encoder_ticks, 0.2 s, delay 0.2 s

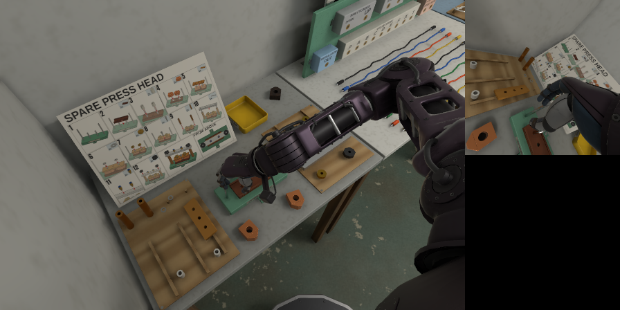R joints 20 73 -47 133 25 -61 65, 402 -241 148, 5 1 -100, 100 2 5, 32, tips 13 16 105, 20 61 105, 6 61 106, -8 34 55, -18 33 50. Torso joints 761. Base. Camera 248 50 741, 27 -51 -81, -92 -39 -6
2277,2874,1512,3556,2332,1351,2783,32,13,16,105,20,61,105,6,61,106,-8,34,55,-18,33,50,761,0,0,2048

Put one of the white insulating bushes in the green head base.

2363,2745,1382,3470,2400,1451,2489,27,13,19,105,20,59,105,5,59,105,-8,34,56,-17,33,50,760,0,0,2048
